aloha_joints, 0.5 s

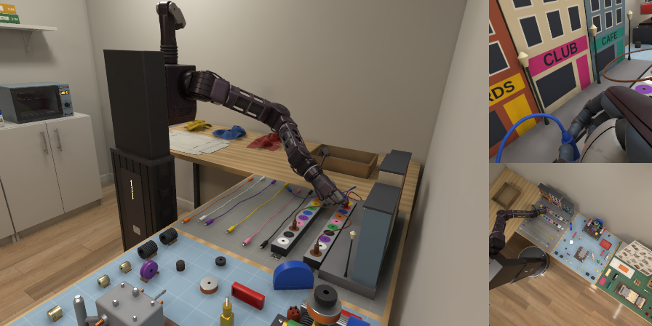R joints 66 34 124 92 -6 -32 -12, 129 -720 63, 41 -66 -63, -85 -53 -1, 2, tips 15 29 91, 16 49 92, 6 38 53, -8 37 47, -18 35 42. Torso joints 662. Base. Camera -732 -964 490, 75 56 -35, 61 -79 3
[1.156, 0.585, 2.165, 1.602, -0.109, -0.556, -0.205, 0.02, 0.015, 0.029, 0.091, 0.016, 0.049, 0.092, 0.006, 0.038, 0.053, -0.008, 0.037, 0.047, -0.018, 0.035, 0.042, 0.662, 0.000, 0.000, 0.000]

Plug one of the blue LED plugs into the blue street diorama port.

[1.135, 0.585, 2.177, 1.579, -0.099, -0.544, -0.204, 0.00, 0.017, 0.037, 0.087, 0.017, 0.041, 0.087, 0.006, 0.038, 0.053, -0.008, 0.037, 0.047, -0.018, 0.034, 0.043, 0.662, 0.000, 0.000, 0.000]
